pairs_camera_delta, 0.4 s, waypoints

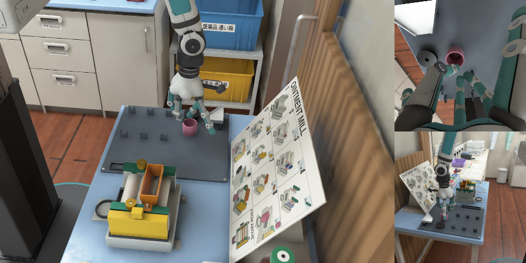R -39 -50 1114, -10 76 64, -90 21 -39, 14, tips 0 -15 147, 113 -37 129, 9 12 147, -9 12 147, -113 -37 129. Base. Camera 776, 4 -75 -66

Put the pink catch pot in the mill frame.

position x=-4 y=+29 z=+25 rotation rx=+0.0 ry=-0.1 rz=+0.0 grip=-1 thumb thumb_x=+0 thumb_y=+0 thumb_z=+0 index index_x=+1 index_y=+0 index_z=+0 middle middle_x=+0 middle_y=+0 middle_z=+0 ring ring_x=+0 ring_y=+0 ring_z=+0 little little_x=+0 little_y=+0 little_z=+0
